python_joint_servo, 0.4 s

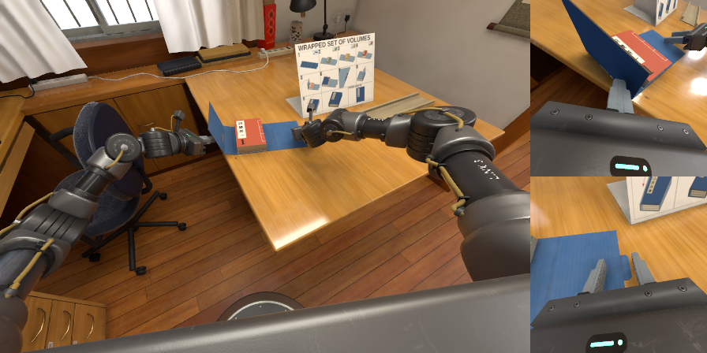R joints 81 30 -105 76 -24 -43 -70, 783 -251 21, 83 -6 -56, 4 -99 17, 45. L joints 51 30 -45 85 -44 -18 -120, 707 116 69, 61 -63 -48, -72 -69 0, 0. Torso joints 592. Base. Camera 124 -9 543, 62 -8 -78, -13 -99 0
right.servo_j([1.410, 0.516, -1.829, 1.326, -0.424, -0.743, -1.217])
right.gripper.move(0.045)
left.servo_j([0.898, 0.518, -0.783, 1.489, -0.763, -0.307, -2.100])
left.gripper.move(0.000)
torso.move(0.592)
base.move(0.000, 0.000, 0.000)

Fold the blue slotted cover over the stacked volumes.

right.servo_j([1.406, 0.512, -1.832, 1.317, -0.430, -0.738, -1.219])
left.servo_j([0.991, 0.397, -0.888, 1.475, -0.765, -0.469, -2.152])
